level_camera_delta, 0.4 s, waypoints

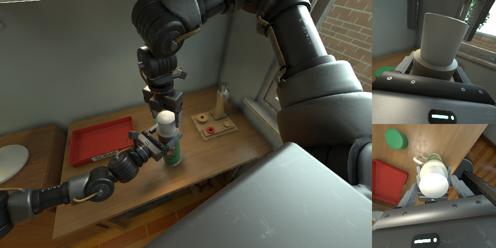R -68 381 349, 0 100 0, 89 0 -46, 82. L -58 452 360, 68 -1 74, 74 0 -68, 83. Base. Camera 659, 0 76 65, 100 0 0

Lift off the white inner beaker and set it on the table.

R500508501500500500500 L500509499499500501490 B500500500
